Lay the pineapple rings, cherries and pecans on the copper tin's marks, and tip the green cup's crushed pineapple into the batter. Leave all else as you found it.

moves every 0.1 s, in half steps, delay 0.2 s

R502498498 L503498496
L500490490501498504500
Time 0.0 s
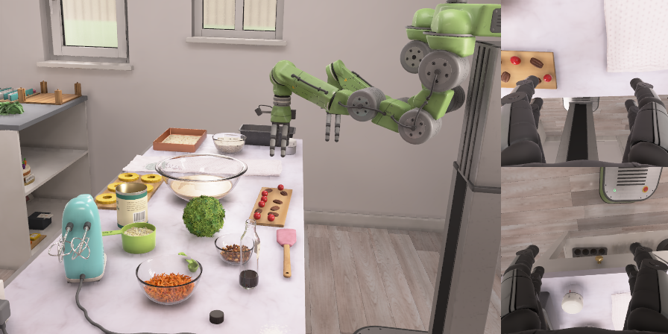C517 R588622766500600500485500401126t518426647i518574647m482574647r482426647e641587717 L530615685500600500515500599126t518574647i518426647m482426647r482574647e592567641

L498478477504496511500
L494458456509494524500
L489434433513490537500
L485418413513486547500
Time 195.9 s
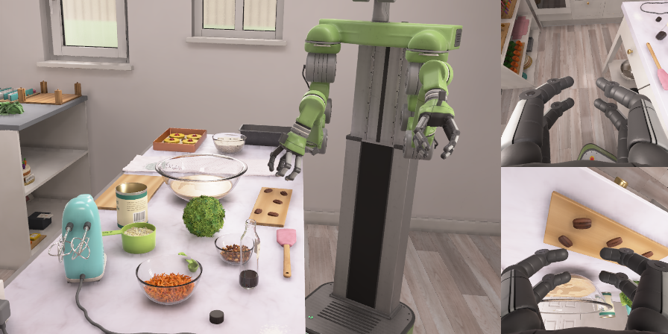C517 R527629647460591487531500405040t518472631i518528631m482528631r482472631e564617718 L628587585486571431402500520031t518524647i518477647m482476647r482523647e645606671

R499500504
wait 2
R499510504500498500500
R499524504
R499542504500498500500e503522517
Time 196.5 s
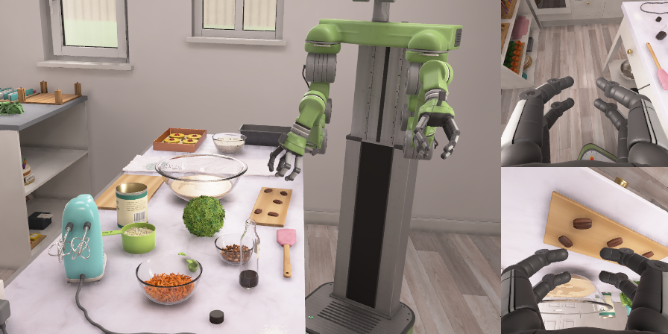C517 R527630647460591486531500405040t518472631i518528631m482528631r482472631e564617718 L628587585486571431402500520031t518524647i518477647m482476647r482523647e645606671

R501554504500498500500
R501552506500498500500
R499542504
R500528502
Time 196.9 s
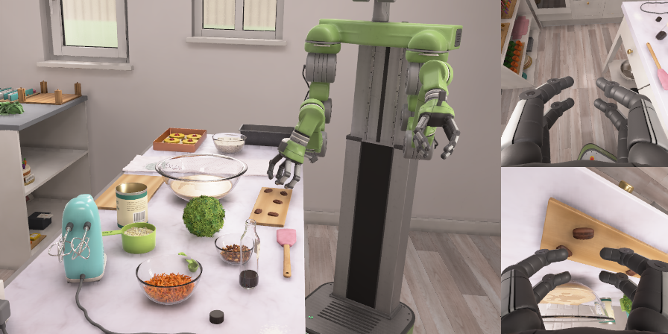C517 R527639648460591486533500406040t518472631i518528631m482528631r482472631e564623722 L628587585486571431402500520031t518524647i518477647m482476647r482523647e645606671

R500514502
R502506502
hold
Ri500501501
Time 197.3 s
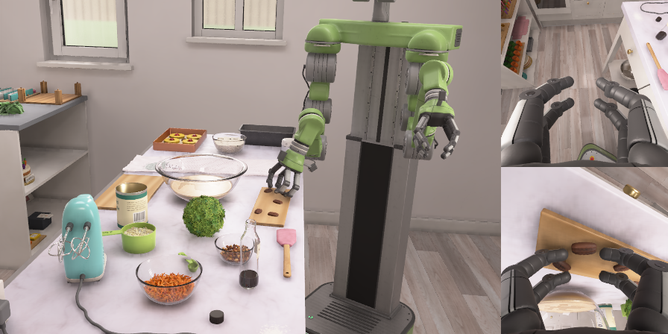C517 R527644648460591486533500406039t518472630i518527630m482528631r482472631e565625723 L628587585486571431402500520031t518524647i518477647m482476647r482523647e645606671

hold
Rt500503501i500498501m500497500r500503500
Rt500508501i500492501m500492500r500509500
R499502504t500511500i500489501m500488500r500512500
R499502504t500510500i500488501m500488500r500512500
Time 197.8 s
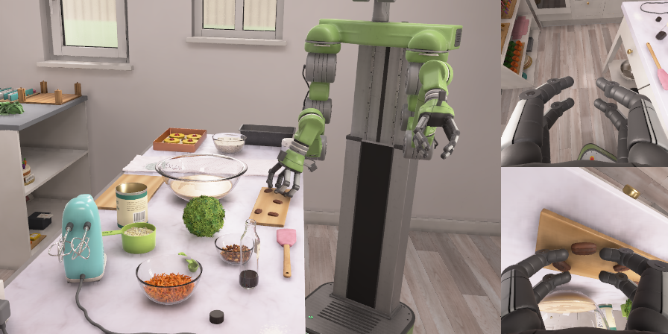C517 R527644648460591486533500406034t518475630i518525630m482525631r482475631e564625723 L628587585486571431402500520031t518524647i518477647m482476647r482523647e645606671

Rt500501500i500496500m500495500r500505500
Rt500495499i500501499m500495500r500505500
Rt500498498i500496498m500499499r500502499
Rt500501498i500493497m500495497r500505497
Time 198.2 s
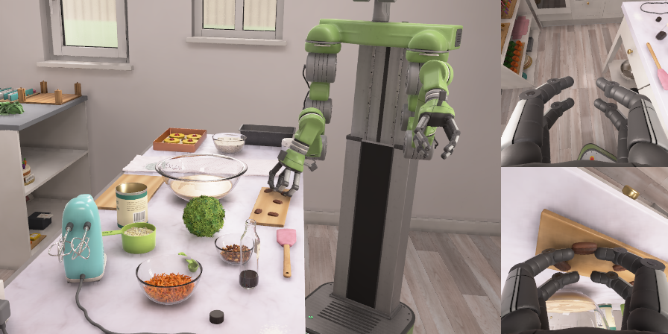C517 R527644648460591486533500406026t518479631i518521631m482515631r482485631e564624723 L628587585486571431402500520031t518524647i518477647m482476647r482523647e645606671

Rt500504499i500491498m500495497r500505497
Rm500495498r500505498
Rt500505499i500491498m500496499r500504499
hold
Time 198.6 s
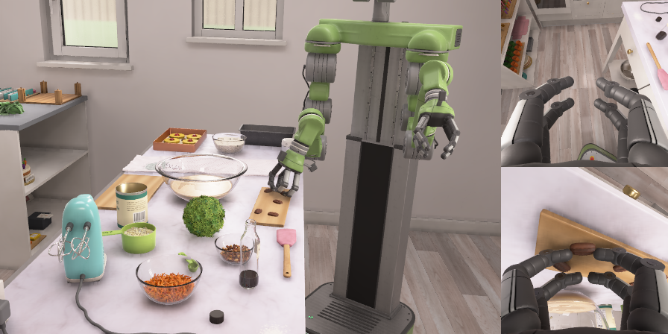C517 R527644648460591486533500406026t518478630i518519630m482510628r482491628e565625723 L628587585486571431402500520031t518524647i518477647m482476647r482523647e645606671

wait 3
R499500504
R499494504
R497478505
R494458509
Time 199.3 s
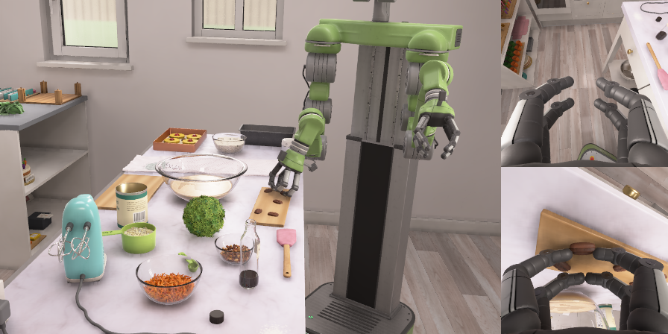C517 R527643648460591486533500406025t518477631i518519631m482508627r482493628e565624723 L628587585486571431402500520031t518524647i518477647m482476647r482523647e645606671

R483444523498502502500
R467438542498504502500t500504498i500494497m500502501r500498501
R446444569496508501500t500503499i500495498m500503502r500497502
R428452588496510501500r500498501
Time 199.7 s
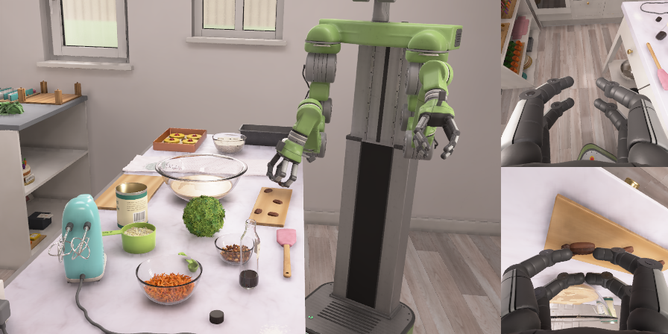C517 R524633652460590485532499405025t518477631i518519631m482508628r482493628e563620723 L628587585486571431402500520031t518524647i518477647m482476647r482523647e645606671

R419460598495514503500t500504498i500494497m500501500
R415464601495516505500m500499499r500501499
R414474603495518505500t500505498i500493497m500498499
R414484605497518505500i500492496m500498499r500502499
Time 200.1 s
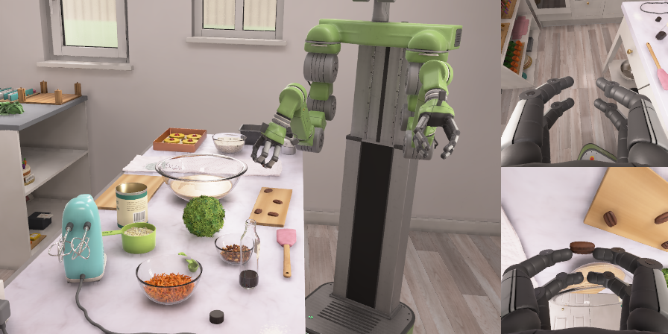C517 R507624672457589485524495403025t518477631i518518631m482510629r482491629e561619733 L628587585486571431402500520031t518524647i518477647m482476647r482523647e645606671

R414492607499520506500t500506497m500498499
R412498607499520506500
R412502607499520506500
R412502607501520506500
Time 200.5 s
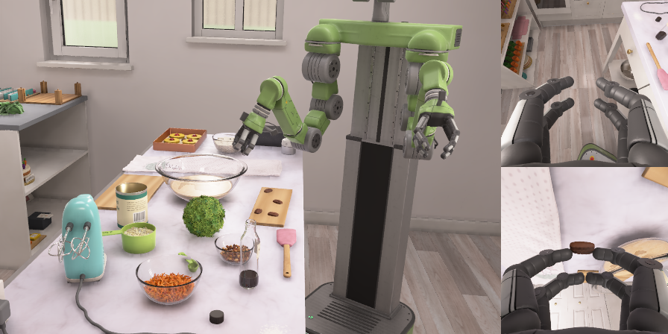C517 R489622694452587489511493401025t518477631i518518631m482508628r482492628e558621739 L628587585486571431402500520031t518524647i518477647m482476647r482523647e645606671

R412504607503518505500
R412504605503518505500
R412504605503516505500
R410502606504514503500
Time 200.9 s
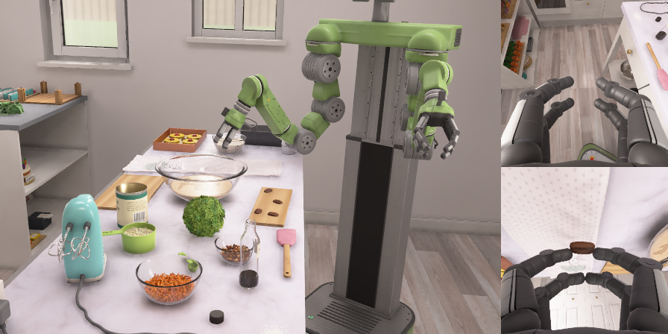C517 R471623716449586496498494400025t518478631i518518631m482508628r482492628e552624743 L628587585486571431402500520031t518524647i518477647m482476647r482523647e645606671

R410502606504514501500
R412502607504512501500
R412502607502508498500
R412502607502506498500
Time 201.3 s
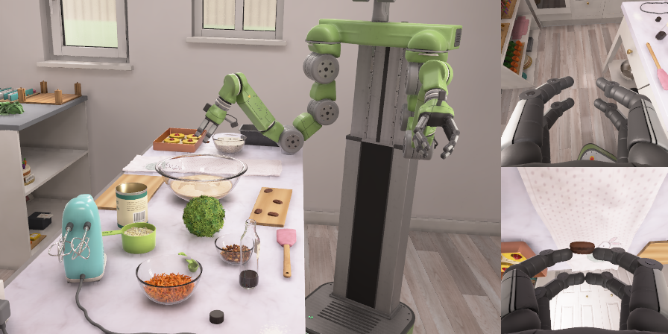C517 R453623738449586502489496401025t518478631i518518631m482508628r482492628e540622746 L628587585486571431402500520031t518524647i518477647m482476647r482523647e645606671

R410502606502506498500
R412504607505504497500
R412504607503502496500
R412504607503500496500
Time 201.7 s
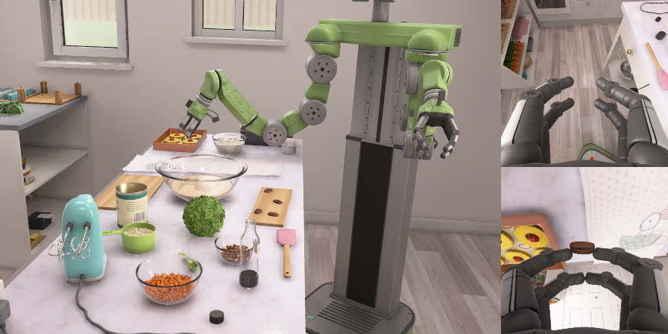C517 R434624761452587505486498401025t518478631i518518631m482508628r482492628e525617754 L627586585486571431402500520031t518524647i518477647m482476647r482523647e645606671

R412504607501498496500
R412504605501498496500
R417504598501496496500
R428504588501496496500
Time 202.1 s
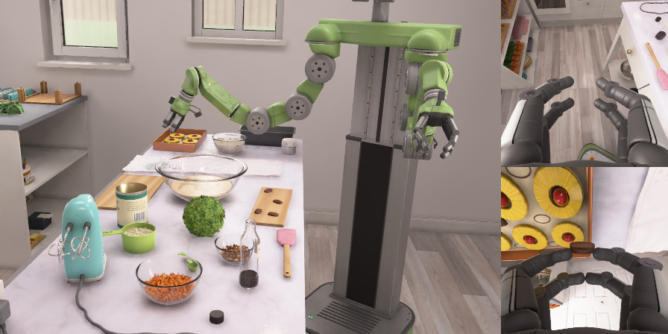C517 R416626783456590505487499401025t518478631i518518631m482508628r482493628e510606765 L627586585486571431402500520031t518524647i518477647m482476647r482523647e645606671

R448502565
R468498540500498500500
R486498518
hold
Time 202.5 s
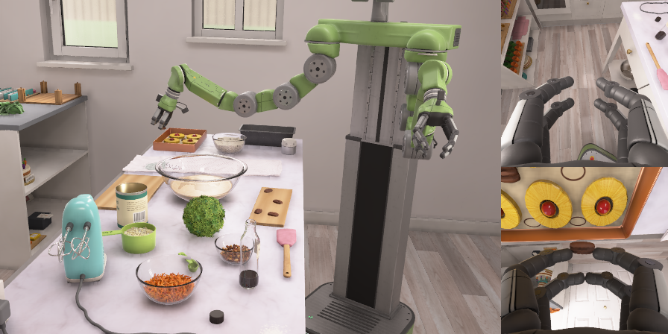C517 R404627798459591504489500401025t518478631i518518631m482508628r482493628e501593773 L627586586486571431402500520031t518524647i518477647m482476647r482523647e645606671

R502498500t500505498i500493497m500501501
Rt500503498i500495497m500503501r500498501
R502498500i500495498
R502504500m500502501
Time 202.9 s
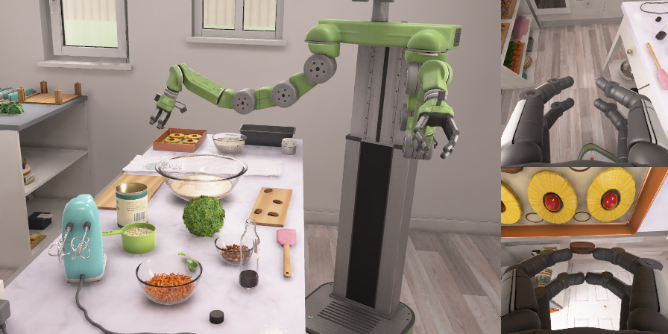C517 R403627798458591504489500401025t518477631i518518631m482509628r482492628e500592774 L627587585486571431402500520031t518524647i518477647m482476647r482523647e645606671

R504514499
R506526499
R506536499502500502500
R504542499
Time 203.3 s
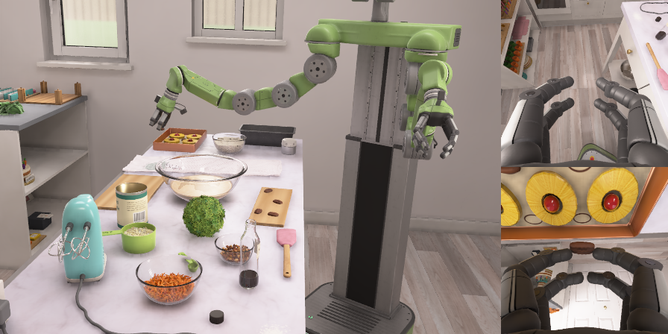C517 R403630798458591504489500401025t518477631i518518631m482511629r482491629e501594773 L627586585486571431402500520031t518524647i518477647m482476647r482523647e645606671

R504542499
R504536501
R504528501
R504516501
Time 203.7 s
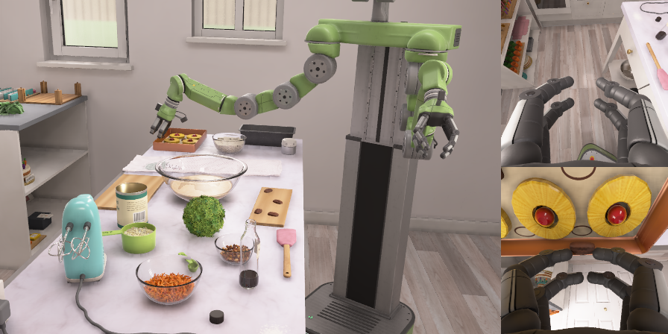C517 R404639798457590505489500401025t518477631i518518631m482511629r482491629e503598773 L627586585486571431402500520031t518524647i518477647m482476647r482523647e645606671

R502508500
hold
hold
hold
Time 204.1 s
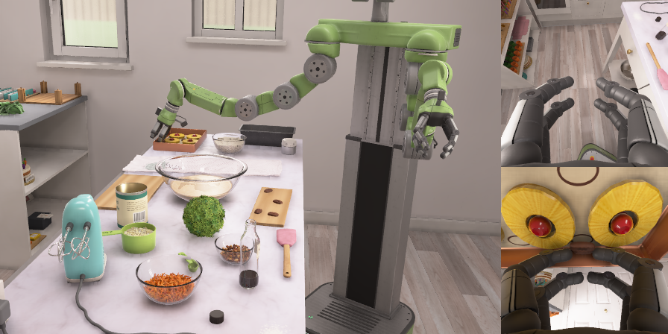C517 R404642798457590505489500401025t518477631i518518631m482511629r482491629e503599773 L627586585486571431402500520031t518524647i518477647m482476647r482523647e645606671

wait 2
R504496499
hold
R504496499
hold
Re498484500
hold
